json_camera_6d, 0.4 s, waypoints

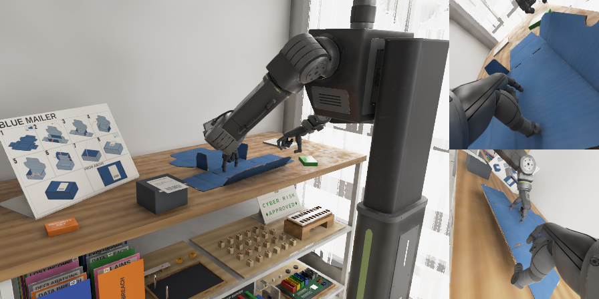R 257 11 1503, -21 96 19, -97 -23 8, 29, tips 13 11 91, 13 68 91, 5 37 62, -8 34 56, -18 33 50. L 23 72 1484, -3 96 28, -56 21 -80, 49, tips 12 3 104, 12 -81 104, 5 -37 63, -8 -34 55, -17 -33 50. Base. Camera 487, 2 -96 -27
{"right": {"position": [0.257, 0.011, 1.503], "rotation": [-0.124, 0.168, -0.978, -0.969, -0.231, 0.083], "gripper": 0.029, "thumb": [0.013, 0.011, 0.091], "index": [0.013, 0.068, 0.091], "middle": [0.005, 0.037, 0.062], "ring": [-0.008, 0.034, 0.056], "little": [-0.018, 0.033, 0.050]}, "left": {"position": [0.023, 0.072, 1.484], "rotation": [0.830, 0.175, -0.530, -0.558, 0.215, -0.802], "gripper": 0.049, "thumb": [0.012, 0.003, 0.104], "index": [0.012, -0.081, 0.104], "middle": [0.005, -0.037, 0.063], "ring": [-0.008, -0.034, 0.055], "little": [-0.017, -0.033, 0.050]}, "base": [0.000, 0.000, 0.000]}

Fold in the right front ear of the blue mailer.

{"right": {"position": [0.257, 0.017, 1.507], "rotation": [-0.144, 0.161, -0.976, -0.966, -0.235, 0.103], "gripper": 0.029, "thumb": [0.013, 0.010, 0.091], "index": [0.013, 0.068, 0.091], "middle": [0.005, 0.037, 0.062], "ring": [-0.008, 0.034, 0.056], "little": [-0.018, 0.033, 0.050]}, "left": {"position": [0.022, 0.085, 1.485], "rotation": [0.829, 0.172, -0.533, -0.559, 0.226, -0.798], "gripper": 0.045, "thumb": [0.011, 0.001, 0.105], "index": [0.013, -0.079, 0.105], "middle": [0.005, -0.037, 0.062], "ring": [-0.008, -0.034, 0.056], "little": [-0.018, -0.033, 0.050]}, "base": [0.000, 0.000, 0.000]}
